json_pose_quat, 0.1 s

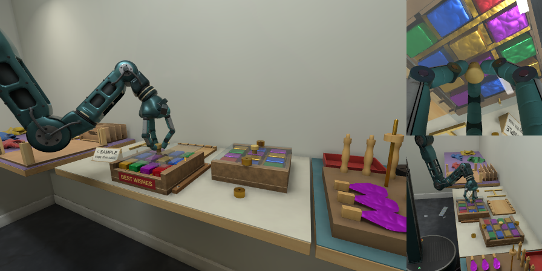R 376 -244 105, 0 -2 -100, -46 89 -2, 20, tips 0 -18 152, 16 9 152, -16 9 152. Base. Camera -111 -645 261, 88 42 -21, 42 -91 -4
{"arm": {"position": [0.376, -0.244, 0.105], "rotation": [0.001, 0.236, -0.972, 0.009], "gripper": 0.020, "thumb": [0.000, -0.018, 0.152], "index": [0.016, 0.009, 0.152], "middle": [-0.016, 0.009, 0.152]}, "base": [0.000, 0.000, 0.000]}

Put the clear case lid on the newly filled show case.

{"arm": {"position": [0.376, -0.244, 0.100], "gripper": 0.005, "thumb": [0.000, -0.005, 0.146], "index": [0.001, 0.000, 0.144], "middle": [-0.001, 0.000, 0.144]}}
